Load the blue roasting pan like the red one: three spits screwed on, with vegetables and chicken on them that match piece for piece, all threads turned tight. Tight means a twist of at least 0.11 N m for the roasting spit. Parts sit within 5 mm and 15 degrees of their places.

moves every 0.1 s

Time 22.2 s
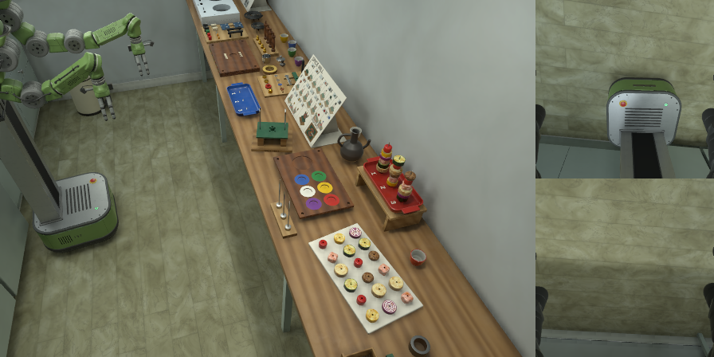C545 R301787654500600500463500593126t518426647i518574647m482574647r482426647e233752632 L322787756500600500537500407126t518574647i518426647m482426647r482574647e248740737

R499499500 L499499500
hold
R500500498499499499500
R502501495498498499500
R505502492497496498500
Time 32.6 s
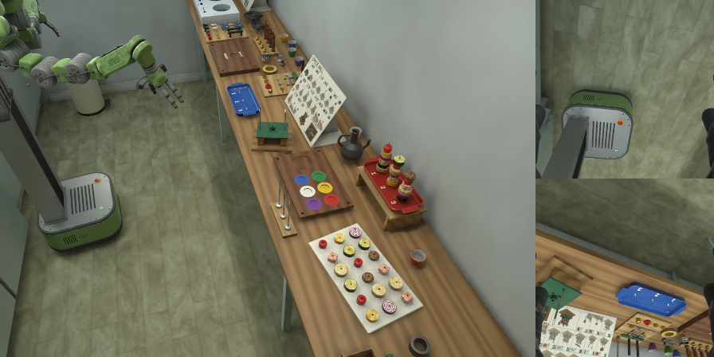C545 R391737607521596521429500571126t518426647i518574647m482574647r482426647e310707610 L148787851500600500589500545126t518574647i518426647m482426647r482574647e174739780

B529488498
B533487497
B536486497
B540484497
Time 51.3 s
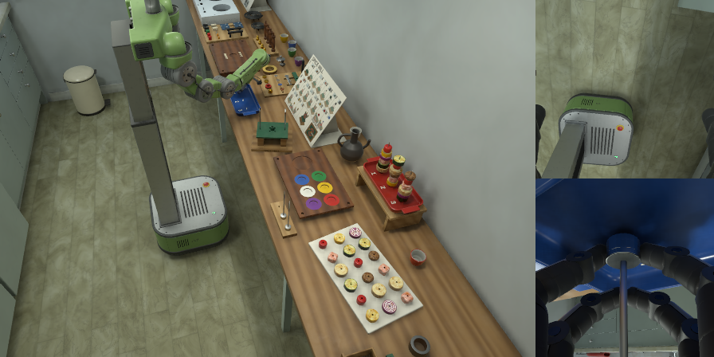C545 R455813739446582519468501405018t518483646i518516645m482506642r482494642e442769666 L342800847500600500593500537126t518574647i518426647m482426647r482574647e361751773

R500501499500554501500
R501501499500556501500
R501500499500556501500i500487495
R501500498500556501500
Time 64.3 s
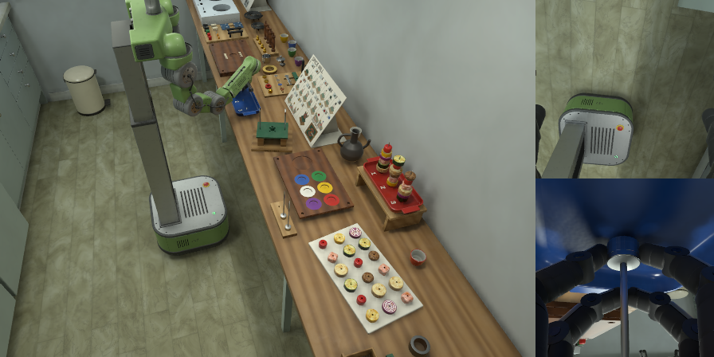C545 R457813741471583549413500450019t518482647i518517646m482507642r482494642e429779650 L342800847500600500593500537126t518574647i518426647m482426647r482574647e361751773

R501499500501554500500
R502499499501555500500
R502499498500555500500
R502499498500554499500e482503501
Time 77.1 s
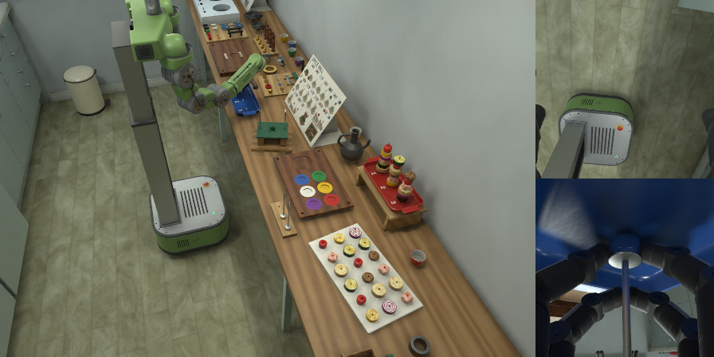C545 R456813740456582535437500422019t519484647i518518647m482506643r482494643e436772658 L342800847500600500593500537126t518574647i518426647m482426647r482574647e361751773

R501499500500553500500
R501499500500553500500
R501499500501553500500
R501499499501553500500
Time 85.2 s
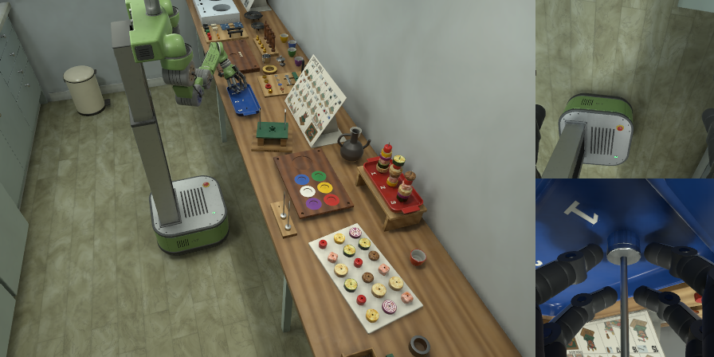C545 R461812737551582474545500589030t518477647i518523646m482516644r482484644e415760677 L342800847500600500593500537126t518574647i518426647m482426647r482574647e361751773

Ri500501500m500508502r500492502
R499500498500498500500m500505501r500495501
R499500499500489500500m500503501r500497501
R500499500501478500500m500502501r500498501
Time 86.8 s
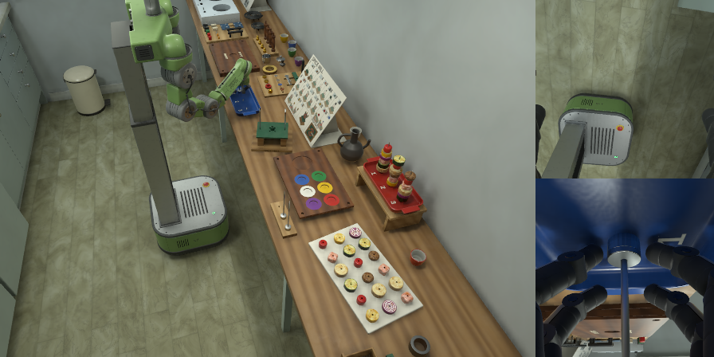C545 R457813741480582554406500466031t518477647i518524646m482523646r482477646e424778645 L342800847500600500593500537126t518574647i518426647m482426647r482574647e361751773

R498499498500447500500
R498499498500447500500
R498499497500447500500
R498498497500449500500
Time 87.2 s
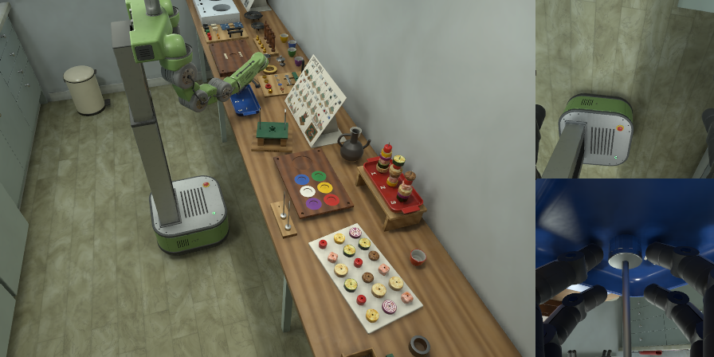C545 R456813740447582523459500409031t518477646i518524646m482523646r482477646e440766662 L342800847500600500593500537126t518574647i518426647m482426647r482574647e361751773

R498498497500459500500
R498498498500471499500t500502500i500498500m500498500r500502500
R499497498500484499500t500508500i500492500m500492500r500508500
Rt500503500i500497500m500498500r500502500
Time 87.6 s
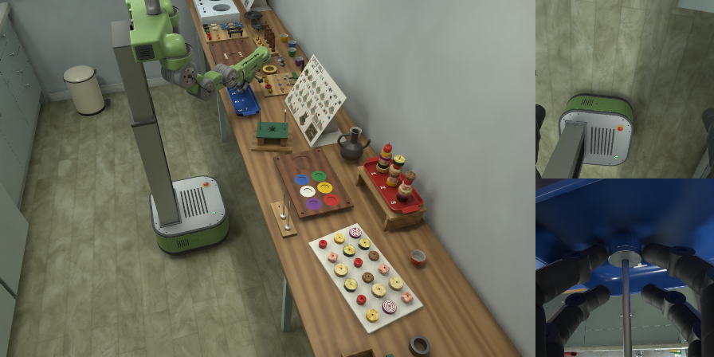C545 R456813739443582502495499400023t518481647i518520647m482519647r482481647e446754674 L342801847500600500593500537126t518574647i518426647m482426647r482574647e361751773

Rt500505499i500492498m500492498r500508498
Rt500509496i500487495m500487495r500513495
Rt500512495i500485494m500485494r500515494
Ri500486495m500490496
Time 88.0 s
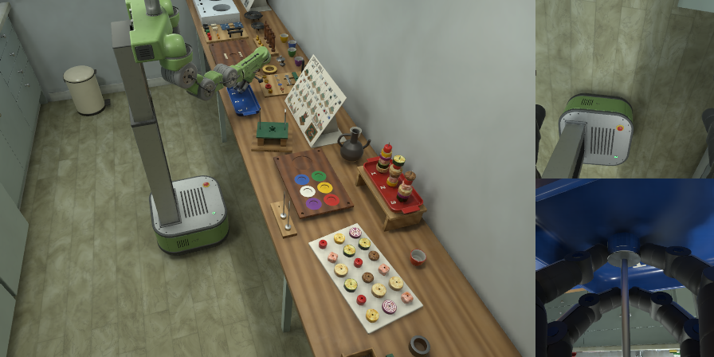C545 R456813739443582502495499400020t518482646i518518646m482507642r482493642e446754675 L342800847500600500593500537126t518574647i518426647m482426647r482574647e361751773

Rt500512496i500485495m500494498r500506498
hold
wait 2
R499499499501511500500
R499499499501523500500
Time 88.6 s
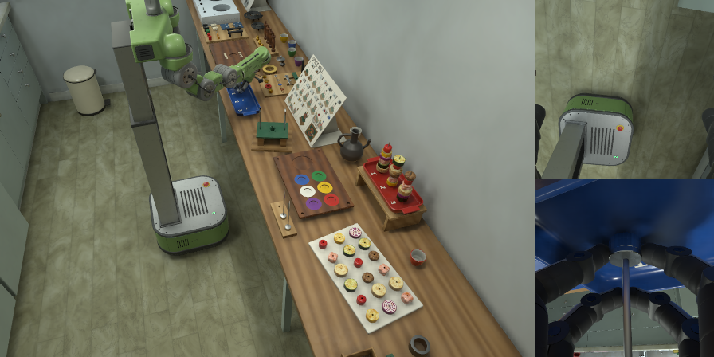C545 R456813739443582506489500401020t518483646i518519646m482506642r482494642e445756673 L342801847500600500593500537126t518574647i518426647m482426647r482574647e361751773

R499499499500536500500
R500499500500546500500t500510496m500497499r500503499
R500499500500551500500t500506498i500490497m500502501r500498501
R500499500500551500500t500505499i500492498m500504502r500496502
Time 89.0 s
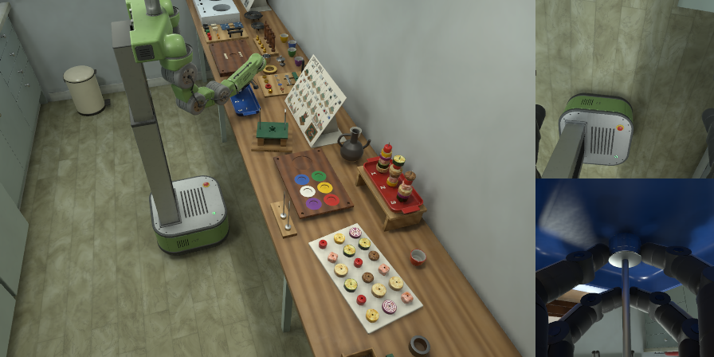C545 R456813740455582534439500421020t518483646i518518646m482507642r482494642e435770656 L342800847500600500593500537126t518574647i518426647m482426647r482574647e361751773

R500500500500551500500t500505498i500493498
R501500500501551500500t500507497i500492497m500501500r500499500
R501500500501551500500t500508497i500490497m500498499r500502499
R501500500500551500500t500509497i500488496m500496499r500504499
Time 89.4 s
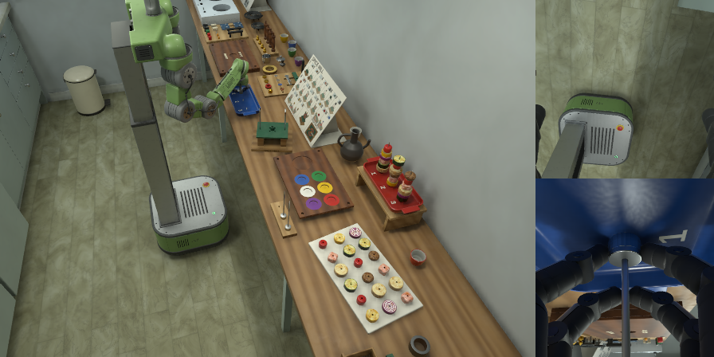C545 R458813741497582557400500495021t518482646i518518646m482509643r482491643e420778642 L342800847500600500593500537126t518574647i518426647m482426647r482574647e361751773

R501500499500551500500t500510496i500486495m500495498r500505498
R501500499501551500500t500511496i500485495m500495498r500505498
R501500499501552500500t500512495i500484494m500495497r500505497
R501500498500550500500m500495498r500505498
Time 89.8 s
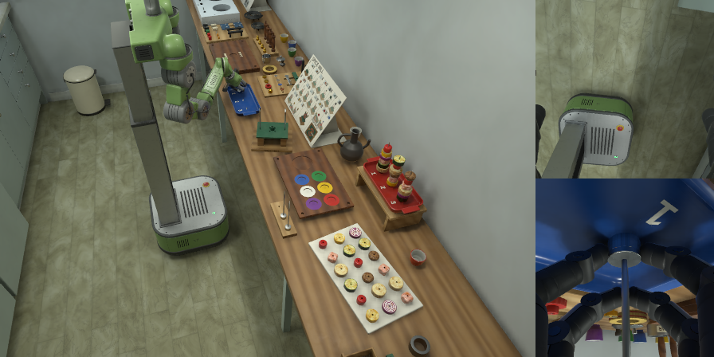C545 R460813741533582547419499558020t518482646i518518646m482507643r482494643e413778642 L342800847500600500593500537126t518574647i518426647m482426647r482574647e361751773

R501499498500541500500
R501499499499530499500
R501499499499517500500
hold
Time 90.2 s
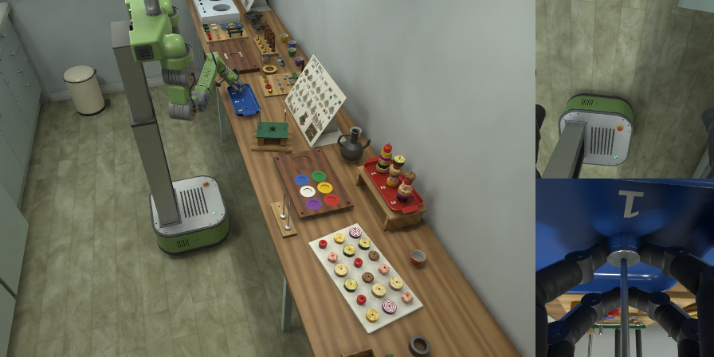C545 R461813740553582522462499592020t519482646i518517646m482506643r482494643e412775651 L341800847500600500593500537126t518574647i518426647m482426647r482574647e361751773

hold
hold
Rt500516494i500480492m500491496r500509496
Rt500527486i500465481m500477485r500523485
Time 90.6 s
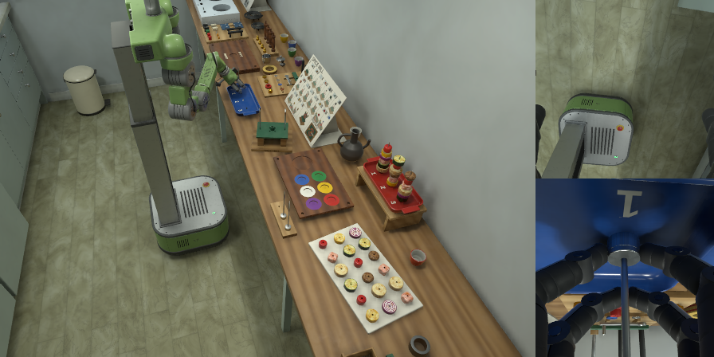C545 R461813740553582522463499593019t519482646i518517646m482506642r482494642e412774651 L341800847500600500593500537126t518574647i518426647m482426647r482574647e361751773

R500499499499501500500t500536478i500454468m500466473r500534473
R500499499499506500500
R501499499499513500500t499536477i500453467m500466474r500534474
R500498499500517500500t499535479
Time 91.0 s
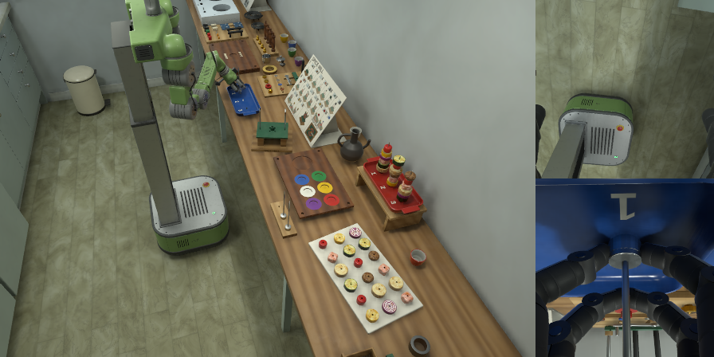C545 R461813739555582516472500596017t519484645i518517646m482505641r482496641e412773654 L342800847500600500593500537126t518574647i518426647m482426647r482574647e361751773

R500497499500518500500
R500497498500518500500
R500497498500519500500
R500497498499519500500
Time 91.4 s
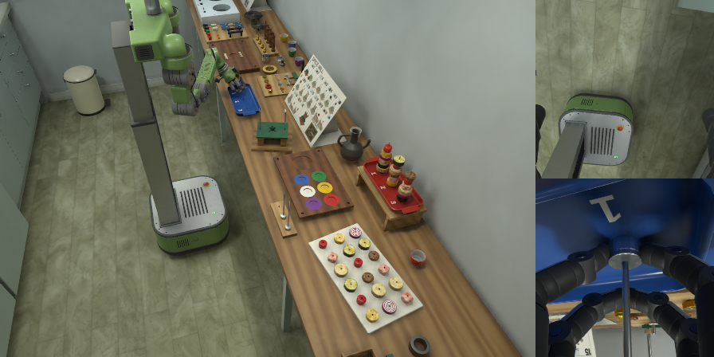C545 R461813738558582499503499600017t518485645i518517646m482505641r482496641e412769662 L342800847500600500593500537126t518574647i518426647m482426647r482574647e361751773

R500497498499518501500
R499497498500518501500
R499497498500519500500
R499497498500519500500
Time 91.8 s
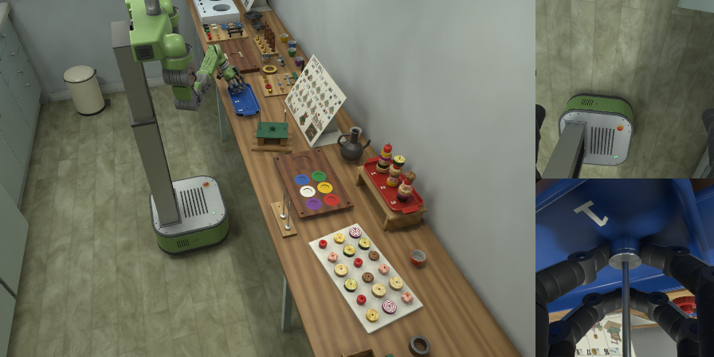C545 R461813738555582485527500596017t518485645i518517646m482505641r482496641e414763671 L342800847500600500593500537126t518574647i518426647m482426647r482574647e361751773

R499497498500518500500
R499497497500517500500
R499497497500515500500
R499497497500509500500
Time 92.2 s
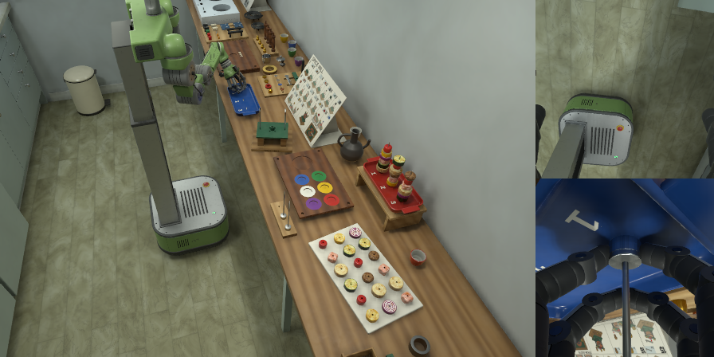C545 R461813737550582471551500586017t518484646i518517646m482505641r482496641e416756679 L342801847500600500593500537126t518574647i518426647m482426647r482574647e361751773

hold
hold
R499499498
R499499498500500500500
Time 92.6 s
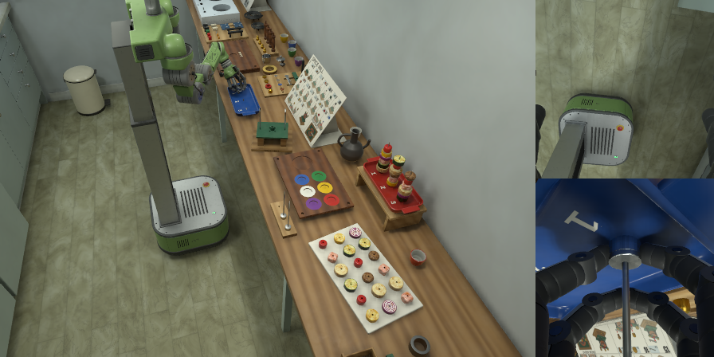C545 R461813737550581470552500586017t518485646i518517645m482505641r482496641e416755679 L342800847500600500593500537126t518574647i518426647m482426647r482574647e361751773

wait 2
R499499499500500500500
hold
R499499498m500467474r500533474
Rm500468474r500532474
R499499499500500500500m500468475
Rm500469475r500531475
hold
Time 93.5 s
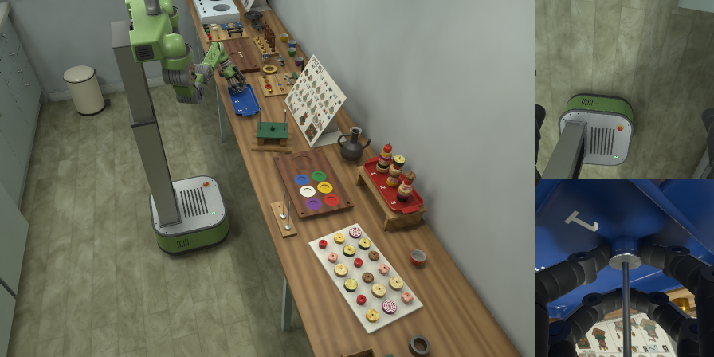C545 R461813737550581470551499586017t518485646i518517645m482505641r482496641e416755679 L342800847500600500593500537126t518574647i518426647m482426647r482574647e361751773

Rm500470475r500530475
Rm500471475r500529475
Rt500521490i500470485m500485488r500515488
Rt500502499i500497499m500504500r500496500
Rt500499500i500501500m500507502r500493502
Rt500499500i500501500m500508502r500492502
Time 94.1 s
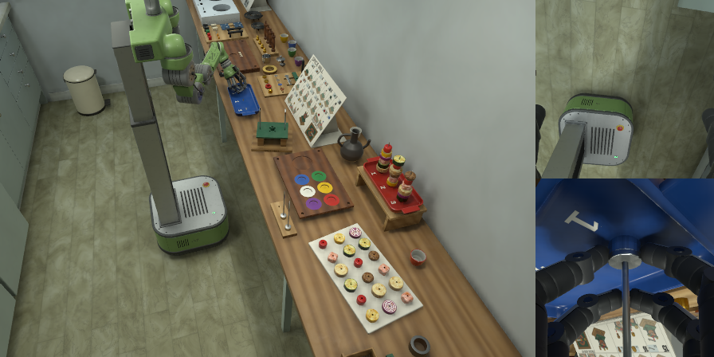C545 R461813737550581470551499586021t518482646i518519646m482509640r482491640e416755680 L342800847500600500593500537126t518574647i518426647m482426647r482574647e361751773

Rt500499499i500501500m500505501r500495501
Rt500498500i500501500
Rt500495500i500505500m500507503r500492503
Ri500506500m500510504r500490504
Ri500506501m500509504r500490504
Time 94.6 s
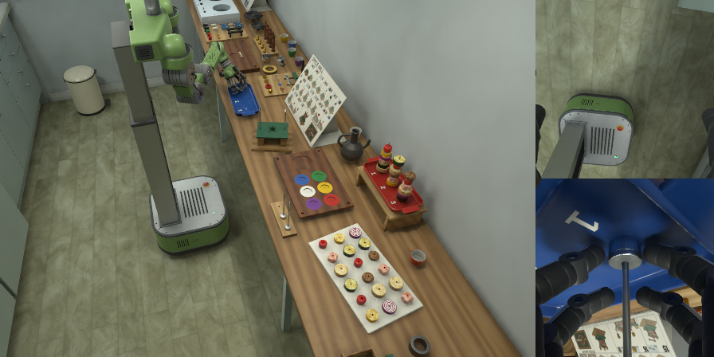C545 R461813737550581470552499586029t518477646i518522646m482518644r482482644e416755680 L342800847500600500593500537126t518574647i518426647m482426647r482574647e361751773

Ri500505501m500506503
Rt501500501i500502501m500504502r500496502
Rt501504499i500494499m500496499r500505499
Rt500512497i500482495m500484495r500516495
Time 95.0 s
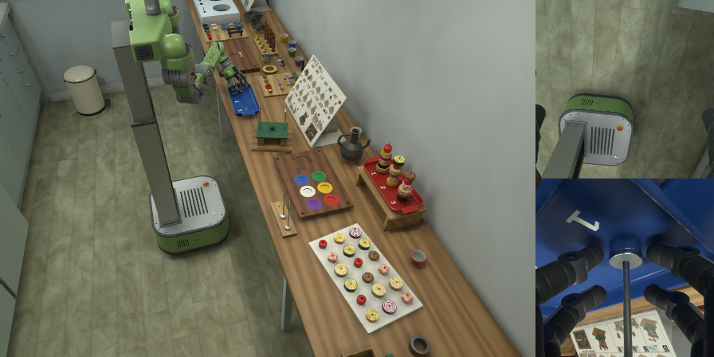C545 R461813737550581470552500586027t518479646i518522646m482521646r482479645e416755680 L342800847500600500593500537126t518574647i518426647m482426647r482574647e361751773

R500499498500495501500t500516495i500477492m500478492r500522492
R500498499501484502500t500495501i500504501m500506502r500494502
R500497499501476501500t500492502i500507502m500513505
R500497498500482500500t500492502i500508502
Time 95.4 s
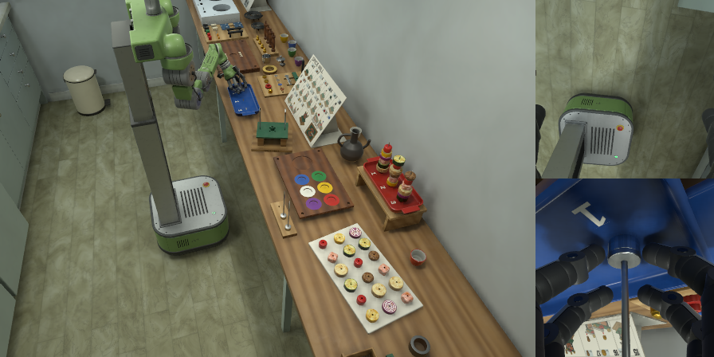C545 R462813738554582483530500596030t518477646i518523646m482520646r482480646e415761672 L342800847500600500593500537126t518574647i518426647m482426647r482574647e361751773

Rt500497501i500504501
R500499500500499500500t500501500i500501500m500502500
Rt500501500i500499500
hold
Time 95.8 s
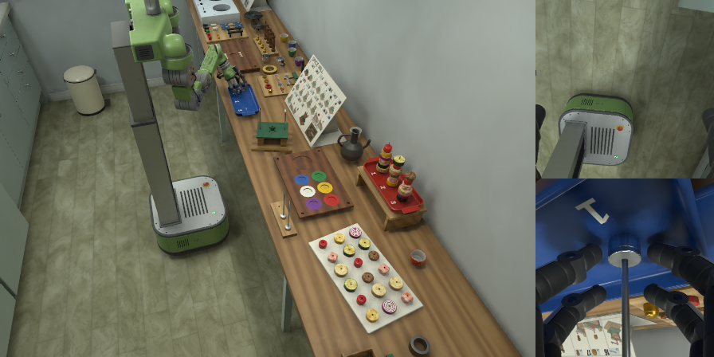C545 R462813738554582485527500596033t518476647i518524647m482523647r482477646e414762671 L342801847500600500593500537126t518574647i518426647m482426647r482574647e361751773

Ri500499500
hold
R500499498500494500500
R501500499500486499500t500501500i500499500
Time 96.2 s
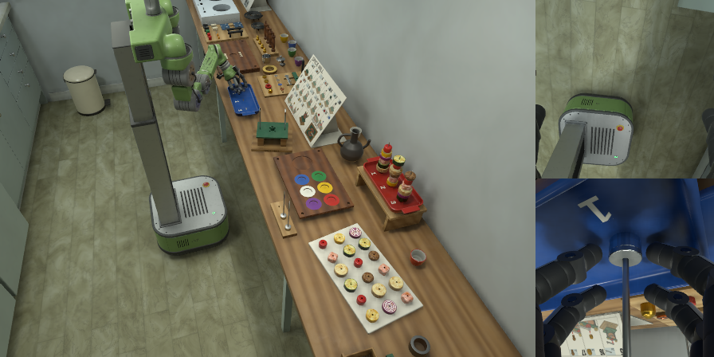C545 R462813738555582488521500598032t518476647i518524647m482523647r482477646e414763670 L342800847500600500593500537126t518574647i518426647m482426647r482574647e361751773

R501500499500486499500t500507500i500493500m500494500r500506500
Rt500511500i500489500m500489500r500511500
Rt500504499i500495499m500495499r500505499
Rt500505497i500490496m500492497r500507497
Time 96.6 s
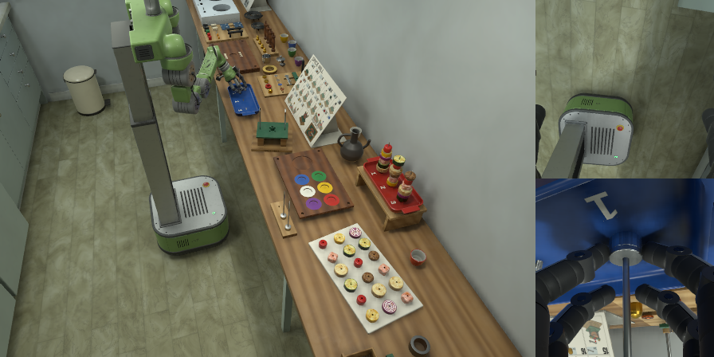C545 R462813738557582493511500599022t518482647i518520647m482516646r482484646e413765666 L342800847500600500593500537126t518574647i518426647m482426647r482574647e361751773

Rt500509495i500484493m500489495r500511495
Rt500510495m500489495r500511495
R499499498t500512496i500483494m500491497r500509497
hold
hold
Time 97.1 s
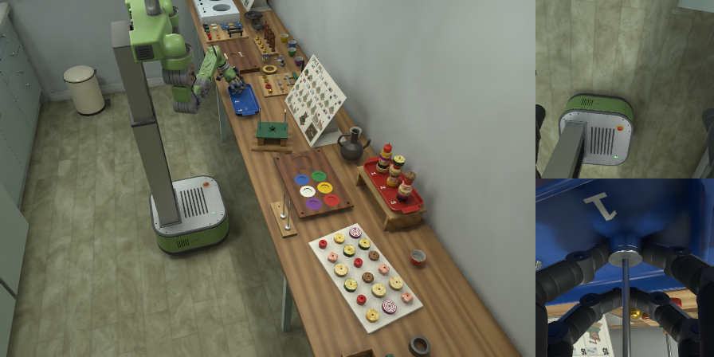C545 R462813738557582493512500599020t518483646i518519646m482506642r482493642e413766666 L342800847500600500593500537126t518574647i518426647m482426647r482574647e361751773

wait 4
R499500499
hold
hold
Rt500516493i500476490m500490495r500510495
Rt500527486i500461478m500476484r500524485
Rt500535479i500452466m500466474r500534475
Rt500535478i500452466r500533475
R499500498500501500500t500536478i500451466m500466474r500534475
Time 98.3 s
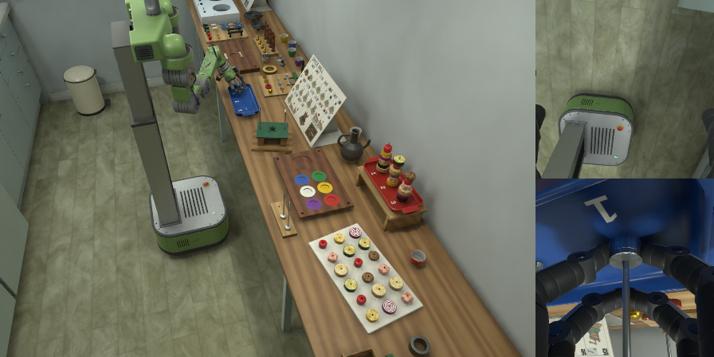C545 R462813738557582493512500599018t518484646i518518646m482504641r482495641e413766666 L342800847500600500593500537126t518574647i518426647m482426647r482574647e361751773

R500499498500506500500
R500499498500512500500t500529484i500457474m500472482r500527482
R500499498500516499500t500528485i500458475m500473483r500526483
R500499498500517499500t500532482i500455470m500469478r500530479
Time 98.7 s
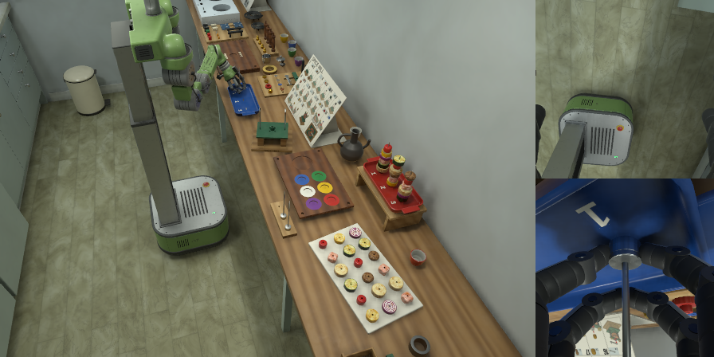C545 R462813738555582483529500596017t518484646i518517646m482505642r482495641e414762671 L341801847500600500593500537126t518574647i518426647m482426647r482574647e361751773

R501499497500515500500t500535478i500452466m500466473r500534474
R501499497500513500500
R501498497500508500500i500453467
Rt501535478m500466474r500533475
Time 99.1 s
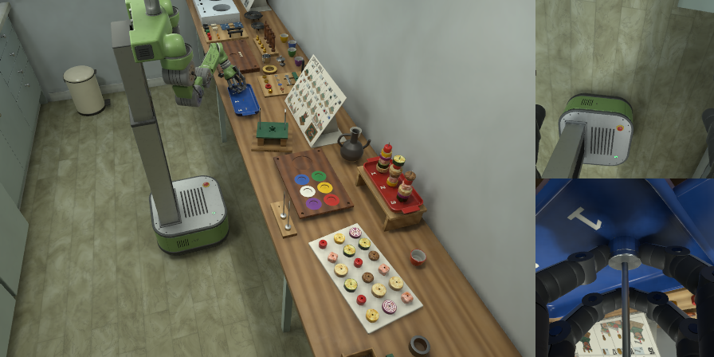C545 R462813737552582476543500590017t518484646i518517645m482505642r482495641e415758676 L342800847500600500593500537126t518574647i518426647m482426647r482574647e361751773

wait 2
Rt500526487i500463480m500474483r500525484
Rt500508497i500488496m500492496r500508496
Rt500499500i500500501m500500501r500500501
Rt500499500i500501500m500501500r500499500
Rt500499500i500501500m500501500r500499500
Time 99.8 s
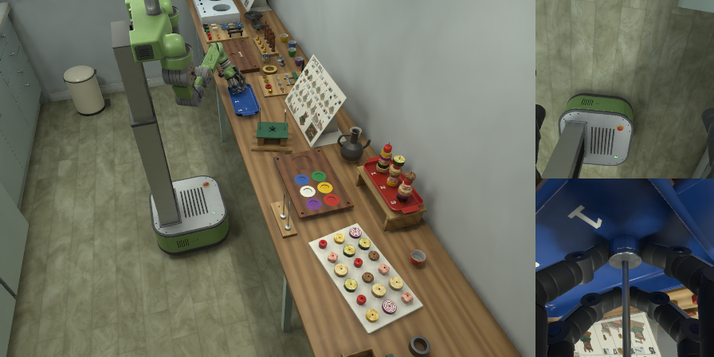C545 R462813737552582475543500590022t518482646i518519646m482507643r482493643e415757676 L342800847500600500593500537126t518574647i518426647m482426647r482574647e361751773

Rt500499499i500501499m500501499r500499499
Rt500495500i500504500m500508501r500492501
Rt500494500i500505500m500512503r500488503
Rt500496500m500512503r500488503
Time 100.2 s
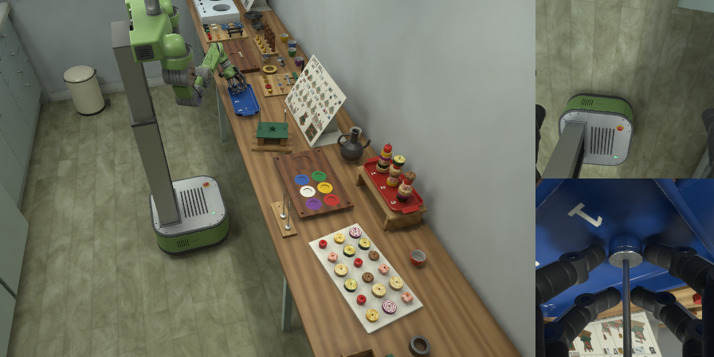C545 R462813737552582475543500590030t518477646i518523646m482513644r482486644e416757676 L342800847500600500593500537126t518574647i518426647m482426647r482574647e361751773

Rt500499500i500501500m500509502r500491502
Ri500499500r500495501
Rm500503501r500497501
Rm500502501r500498501
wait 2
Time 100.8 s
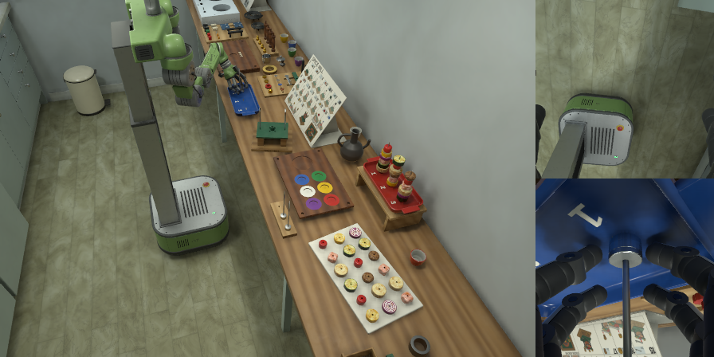C545 R462813737552582475543500590032t518476646i518524646m482523647r482477646e415757676 L342800847500600500593500537126t518574647i518426647m482426647r482574647e361751773

R500500499500491500500
R500500500500482500500
R500500499500479500500
R500499499500480500500t500502500i500498500m500497500r500502500
